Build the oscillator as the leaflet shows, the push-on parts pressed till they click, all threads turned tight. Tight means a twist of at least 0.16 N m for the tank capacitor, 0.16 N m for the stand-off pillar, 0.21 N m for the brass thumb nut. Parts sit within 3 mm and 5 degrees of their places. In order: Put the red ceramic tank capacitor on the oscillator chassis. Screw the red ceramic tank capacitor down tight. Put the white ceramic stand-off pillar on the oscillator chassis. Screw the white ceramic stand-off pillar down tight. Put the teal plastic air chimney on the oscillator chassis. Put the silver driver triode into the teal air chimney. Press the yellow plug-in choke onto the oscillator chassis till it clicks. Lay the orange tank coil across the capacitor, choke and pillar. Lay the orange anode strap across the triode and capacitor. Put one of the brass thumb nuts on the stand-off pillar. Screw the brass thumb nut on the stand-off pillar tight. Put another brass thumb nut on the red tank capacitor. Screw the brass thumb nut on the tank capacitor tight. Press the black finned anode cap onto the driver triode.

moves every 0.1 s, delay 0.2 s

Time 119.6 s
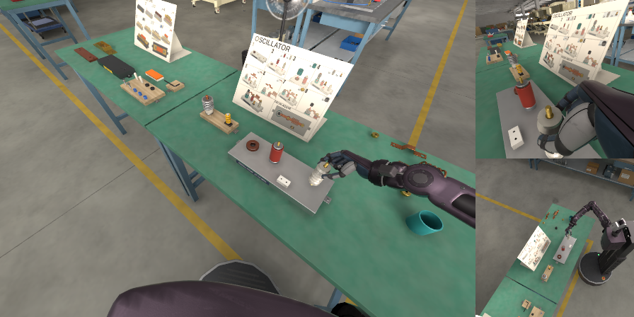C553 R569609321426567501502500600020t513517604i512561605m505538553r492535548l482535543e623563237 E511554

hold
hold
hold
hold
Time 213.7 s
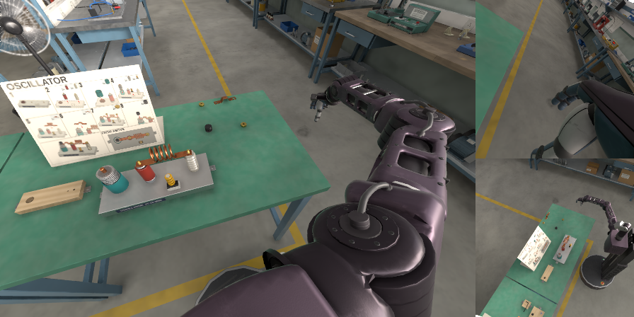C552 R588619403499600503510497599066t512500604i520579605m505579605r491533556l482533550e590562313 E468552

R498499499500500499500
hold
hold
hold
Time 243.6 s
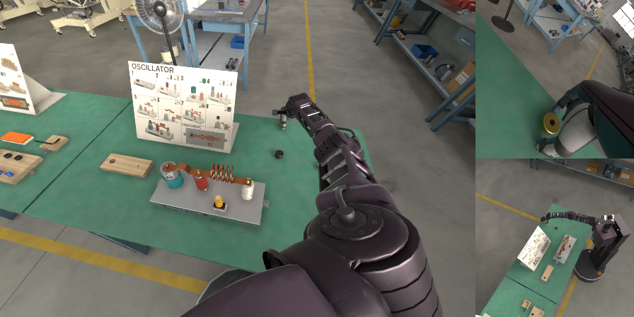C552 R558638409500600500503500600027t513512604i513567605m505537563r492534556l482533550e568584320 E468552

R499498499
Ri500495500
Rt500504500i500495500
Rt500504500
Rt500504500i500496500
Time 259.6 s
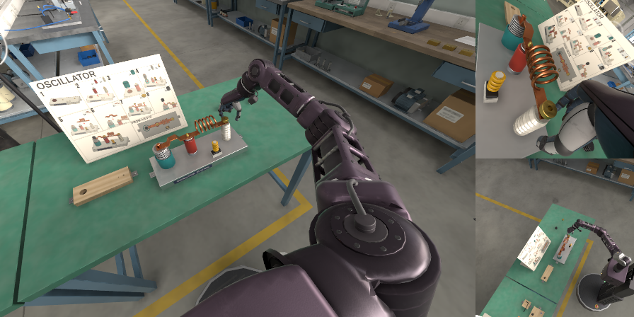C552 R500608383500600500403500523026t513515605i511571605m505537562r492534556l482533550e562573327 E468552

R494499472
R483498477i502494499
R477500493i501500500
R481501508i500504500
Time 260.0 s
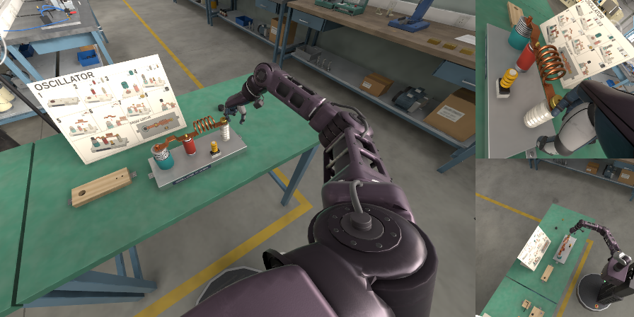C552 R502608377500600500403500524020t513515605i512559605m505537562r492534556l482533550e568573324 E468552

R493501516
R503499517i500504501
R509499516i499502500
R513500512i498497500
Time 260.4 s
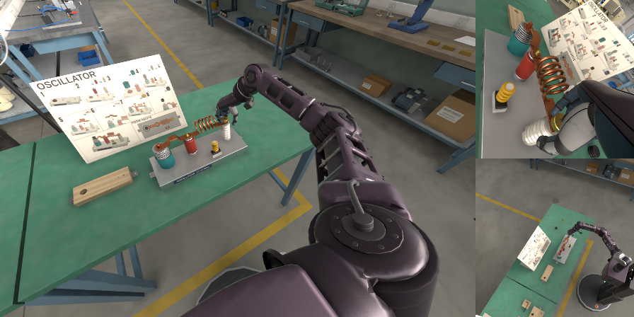C552 R496608378500600499403500523022t513515605i514562605m505537562r492534556l482533550e563574327 E468552

R517500506i498494500
R516499500i499491500
R510499497i501489499
Ri502488499
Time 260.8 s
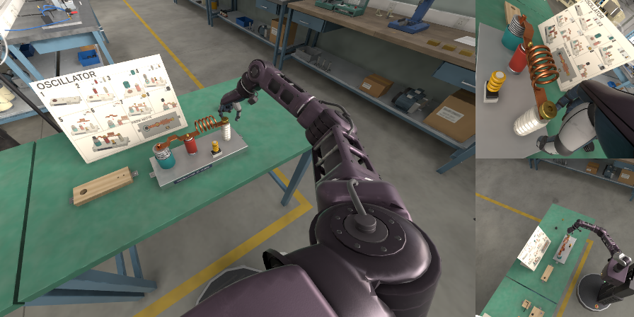C552 R500608383500600500403500523027t513515605i511572606m505537562r492534556l482533550e562573327 E468552

Ri502490499
Ri502493499
hold
R501499497
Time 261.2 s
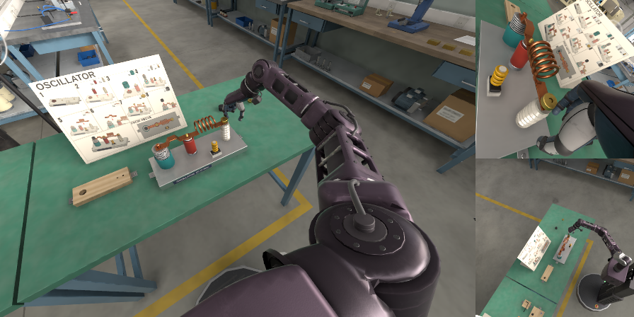C552 R502608383500600500403500524022t513515605i512562605m505537562r492534556l482533550e563573326 E468552

R502499495i501499501
R503499493i501500501
R503499491i501501501
R502500491i501502501
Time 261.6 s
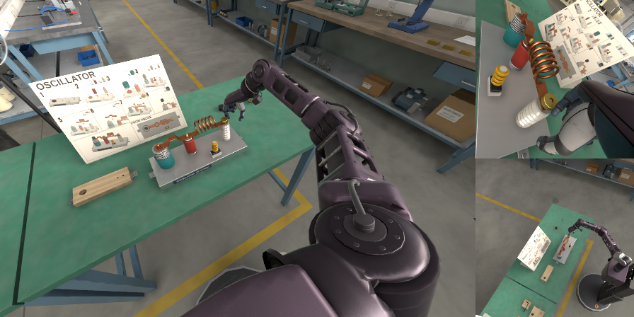C552 R503608383500600500403500524020t513515605i512559604m505537562r492534556l482533550e564573326 E468552

R500500491i501503500
R499500492
R498500492i501504500
R497500492i500506501
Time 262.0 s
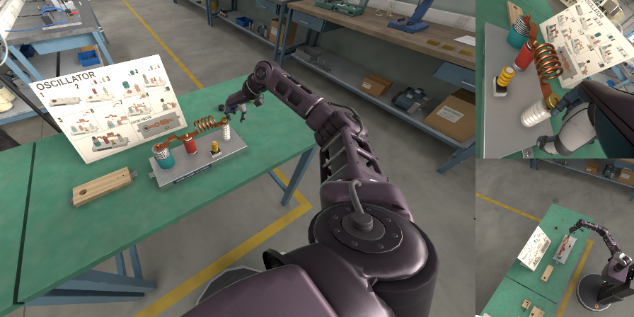C552 R503608381500600500403500524020t513515605i513559605m505537562r492534556l482533550e566573325 E468552

R497500492i500507501
R495500493i500507501
R494500494i500507501
R493500495i500508500
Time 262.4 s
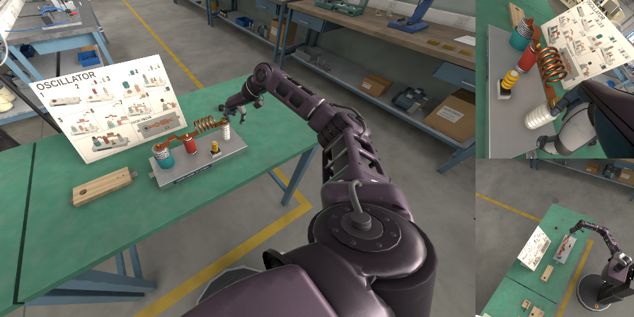C552 R503608378500600500403500524021t513515605i513560605m505537562r492534556l482533550e568574325 E468552

R493500496i499509500
R492500497
R492500499i499510501
R492500501i498510500
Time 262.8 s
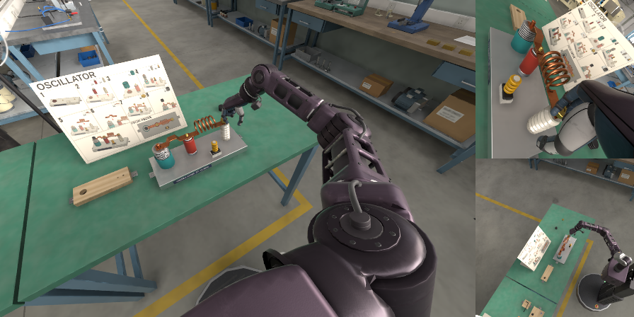C552 R501608377500600500403500523021t513515605i514560605m505537562r492534556l482533550e567574325 E468552

R493500502i498509500
R494500503
R496499504i498504500
R496499504i498502500
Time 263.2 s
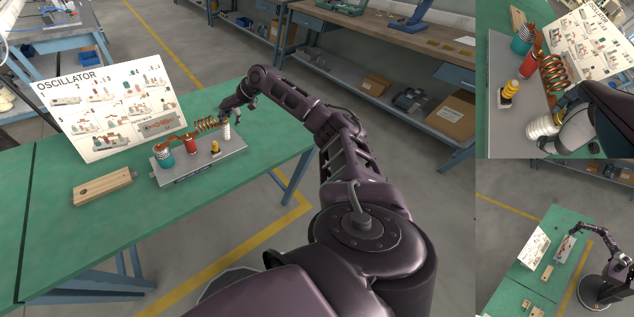C552 R498608377500600500403500523024t513515605i513566605m505537562r492534556l482533550e566574326 E468552

R497499504i498499500
R498500504i499497500
R500500505i500496500
R501500505i500495500
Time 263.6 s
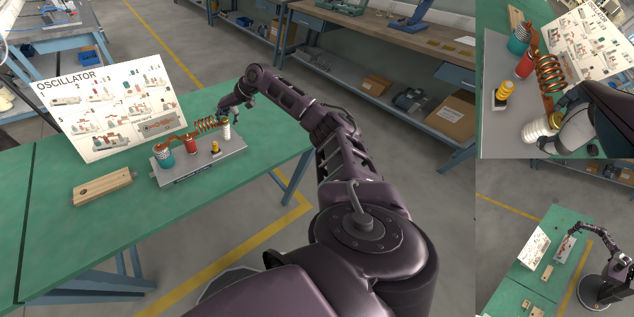C552 R497608378500600500403500523026t513515605i512570605m505537562r492534556l482533550e563574326 E468552

R501499505i500494500
R502499505i500492500
R503499506i500492500
R504499505i500491499
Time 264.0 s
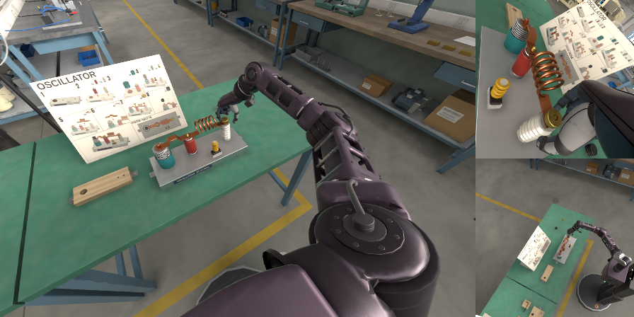C552 R497608381500600500403500523026t513515605i512570606m505537562r492534556l482533550e562574327 E468552

R506499503i501490499
R507499501i501490499
R507499501i502490499
R507499499i502489499
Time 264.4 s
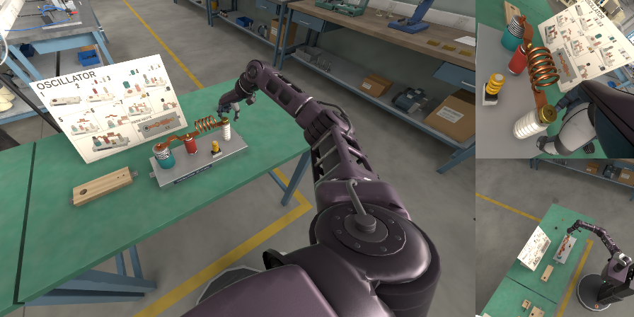C552 R498608383500600500403500523025t513515605i511568605m505537562r492534556l482533550e561574327 E468552

R507499497i502489499
R507499496i502489499
R506499495
R505498494i501496499
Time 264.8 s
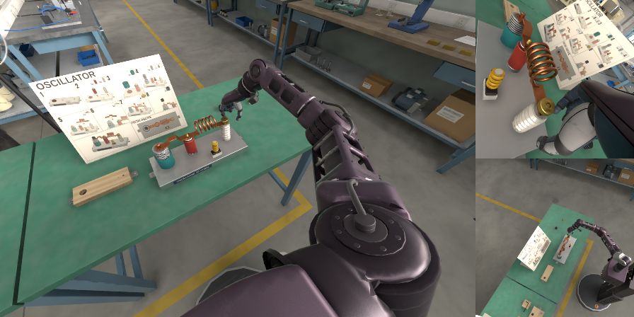C552 R500608384500600500403500524023t513515605i511565605m505537562r492534556l482533550e562574327 E468552

R503499493i501498500
R503499493i501502500
R503500493i500504501
R502500493i500505501
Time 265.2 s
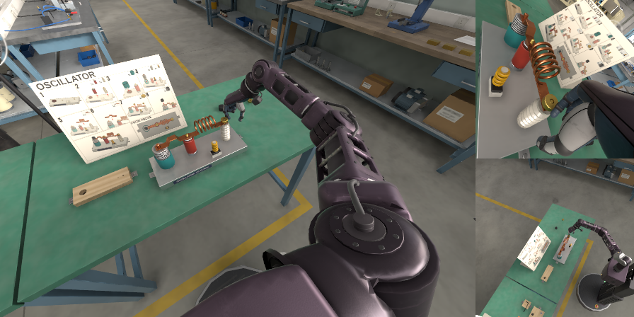C552 R502608383500600500403500524019t513515605i513557604m505537562r492534556l482533550e564574326 E468552

R500499493i500505501
R498499493i500505500
R498500493i500506500
R497500492i500507500
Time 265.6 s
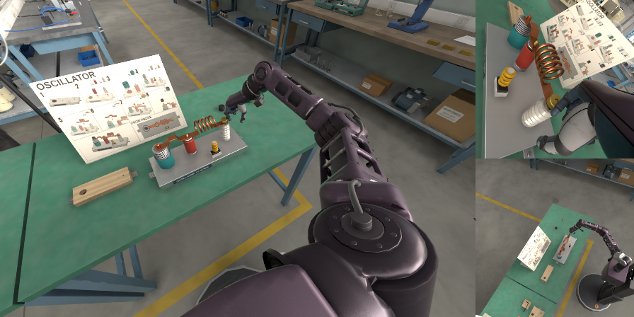C552 R504608380500600500403500523020t513515605i513559605m505537562r492534556l482533550e566574325 E468552

R496500493
R494500495i500507501
R494500496i499507501
R493500496i499508501e500498501
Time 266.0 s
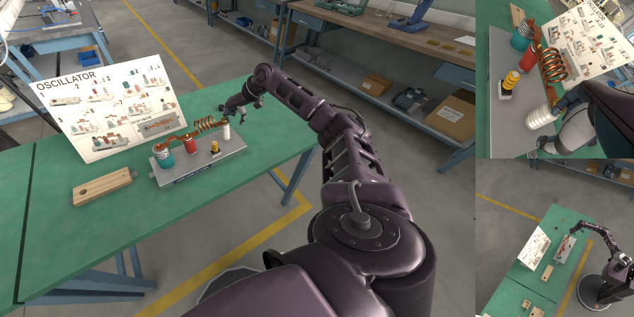C552 R503608378500600500403500523021t513515605i513561605m505537562r492534556l482533550e568574325 E468552

R492500496i499509501
R491500498
R491500500i499511501
R491500501
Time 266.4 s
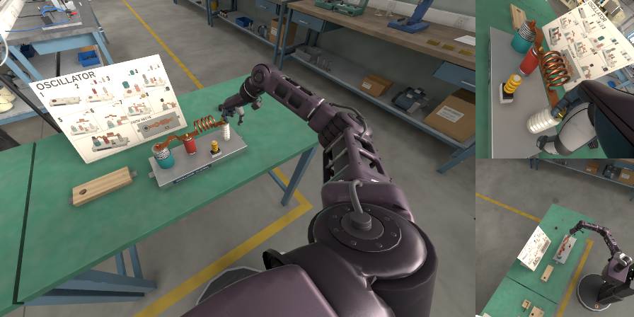C552 R501608377500600500403500523021t513515605i513560605m505537562r492534556l482533550e568573325 E468552

R490500501i499514500
R490500503i499516500
R493499506i498514500
R496500506
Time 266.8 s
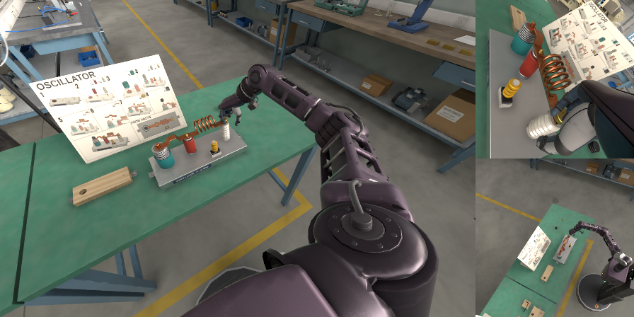C552 R498608376500600500403500523021t513515605i513561606m505537562r492534556l482533550e566574326 E468552

R497500504i500496500
R498499503i501491500
R500499504i501491500
R501499505i501493500
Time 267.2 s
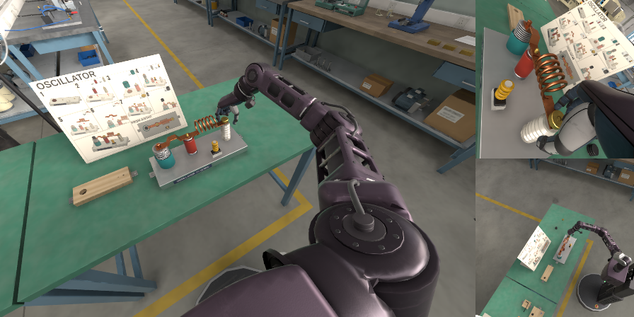C552 R497608378500600500403500523027t513515605i512573606m505537562r492534556l482533550e563574326 E468552

R502499505i500493500
R503499506i500492499
R504499506i499491499
R505500505i499490499
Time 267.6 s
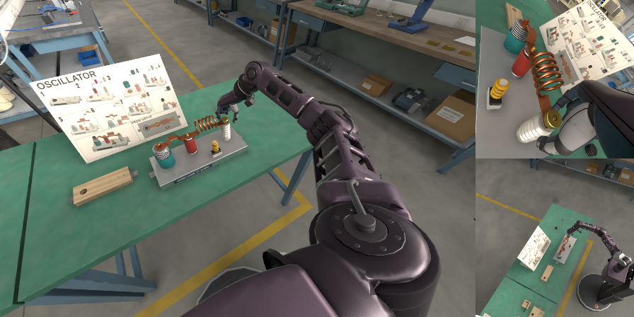C552 R497608381500600500403500523025t513515605i514568606m505537562r492534556l482533550e562574327 E468552

R506500503
R507499502i500489499
R509499502i500488499
R509499500i501487498
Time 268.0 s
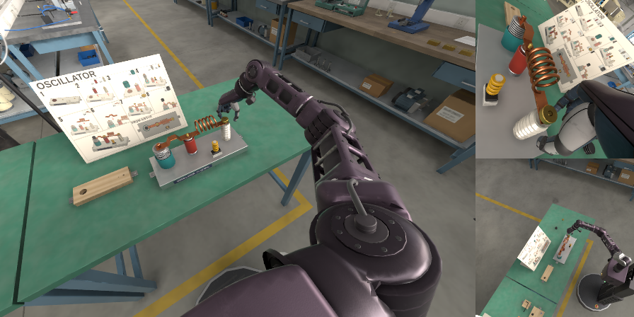C552 R498608383500600500403500523025t513515605i512568606m505537562r492534556l482533550e561573328 E468552

R508499498i502487498
R507499496i502488498
R506499494
R506499495i502495500
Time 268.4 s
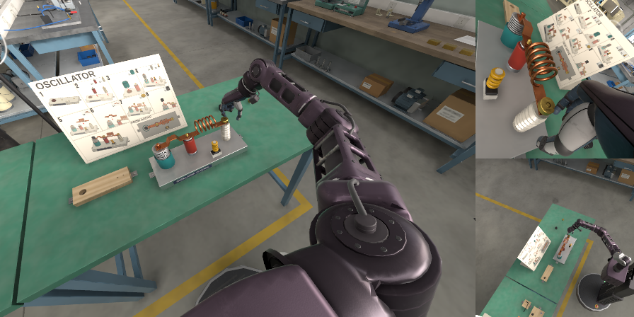C552 R500608384500600500403500524023t513515605i511564605m505537562r492534556l482533550e562573327 E468552

R505498499i501503501
R505498501i500507501
R505498501i499507501
hold
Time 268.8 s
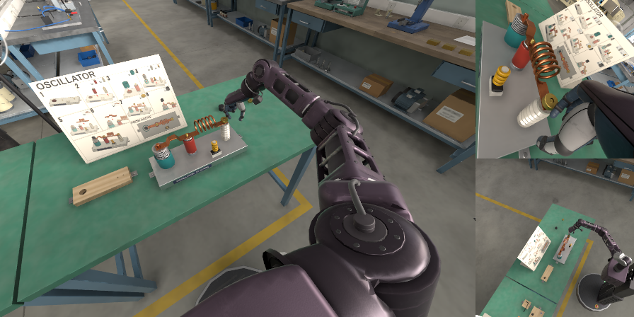C552 R503608383500600500403500523019t513515605i514556604m505537562r492534556l482533550e564573327 E468552

R499499500
R496499501
R494499502
R494500501
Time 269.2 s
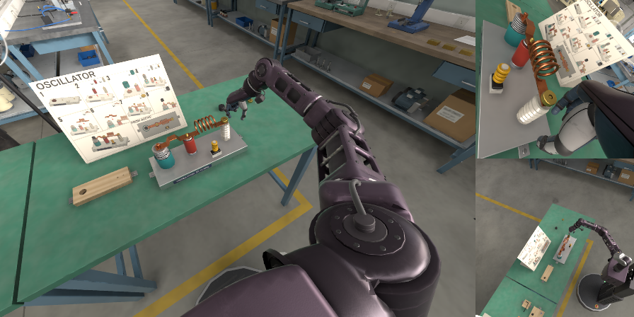C552 R504607384500600500403500523022t513515605i513563605m505537562r492534556l482533550e564573327 E468552

R494500501
R494499501
R494499501
R494499501
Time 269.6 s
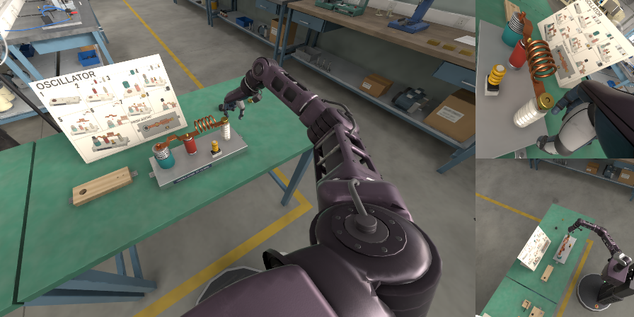C552 R502608385500600500403500523022t513515605i513563605m505537562r492534556l482533550e561573327 E468552

R494499501
R494499501
R494499500
R495499497
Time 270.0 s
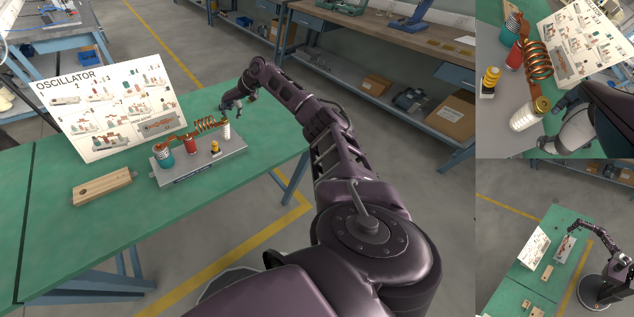C552 R500607386500600500403500523022t513515605i513563605m505537562r492534556l482533550e559573328 E468552

R495499495
R496500494
R496500494
R496500494
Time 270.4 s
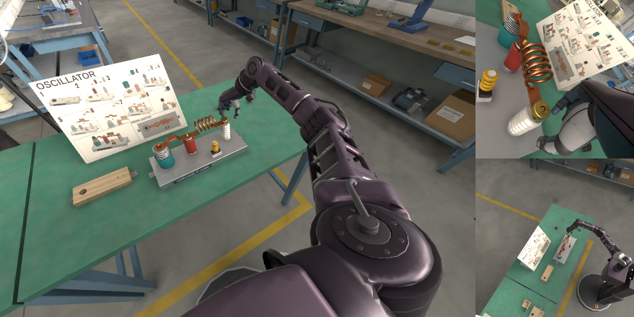C552 R498607386500600500403500523022t513515605i513563605m505537562r492534556l482533550e558573329 E468552

R495500494
R495500495
R495500495
R495499494
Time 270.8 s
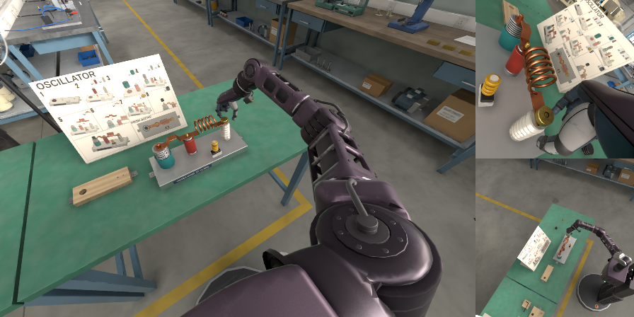C552 R496608384500600500403500523022t513515605i513563605m505537562r492534556l482533550e558573328 E468552

R496499494500499500500
R497499496500488500500e494494503
R498500498500475500500e484487507
R499499499500478501500
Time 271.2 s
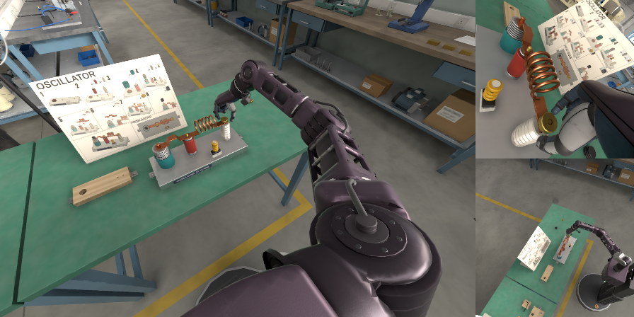C552 R494608382500600500403500523022t513515605i513563605m505537562r492534556l482533550e558574328 E468552

R499499499500489501500
R500499498
hold
hold
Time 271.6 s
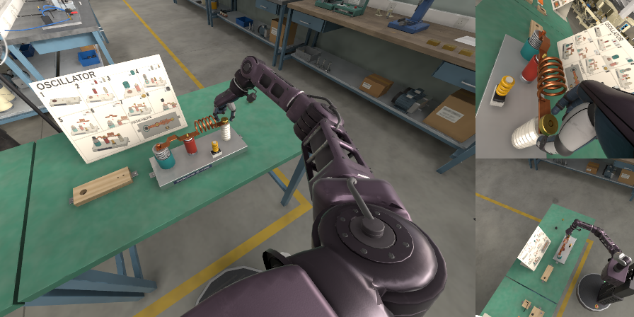C552 R494608382499600500400499497022t513515605i513563605m505537562r492534556l482533550e553571330 E468552

R499500499500501499500t500506500i500495500e501496501
R499501499501502498500e503495501
Rt500506500i500495500e504496500
R500500498500502500500t500505500i500495500
